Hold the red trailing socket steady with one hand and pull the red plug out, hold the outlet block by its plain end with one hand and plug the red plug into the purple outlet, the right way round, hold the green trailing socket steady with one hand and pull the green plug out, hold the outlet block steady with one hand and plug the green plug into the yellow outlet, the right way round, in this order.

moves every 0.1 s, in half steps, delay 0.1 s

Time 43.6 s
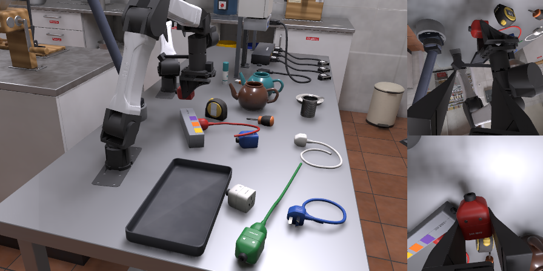C526 R489604527502600498511501599041 L473562560506562422594470484063

R548470373490428500500
R558478365490428502500
R562480365492426506500
R560486365494426508500
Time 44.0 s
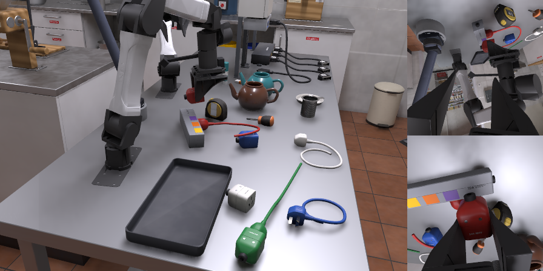C526 R499600503503600494464507593041 L473562560506562422594470484063

R562492365496426510500
R562500361498426510500
R560504365502428510500
R556510367502432508500
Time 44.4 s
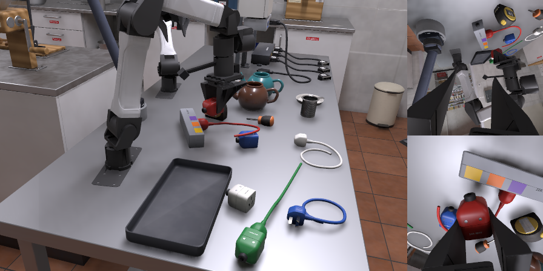C526 R511600478500600493425504566041 L473562560506562422594470484063

R556516367504436506500
R556524369504440504500
R556532371504444504500
R552538377504450502500
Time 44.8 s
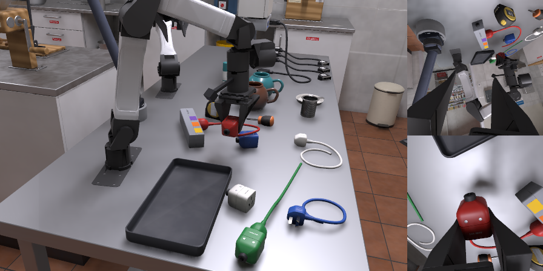C526 R522605453498600495405500531041 L473562560506562422594470484063

R550548383502454502500
R539560397502462504500
R525572414502470506500
R513572438502478506500
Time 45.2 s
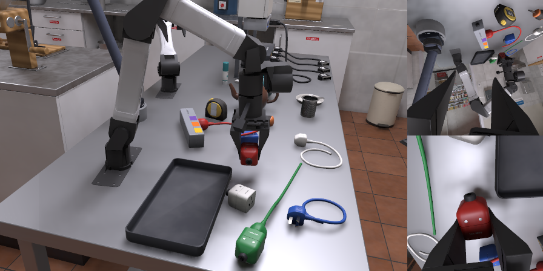C526 R530615434498600496400498506041 L473562560506562422594470484063

R502562468
R500542488
hold
hold
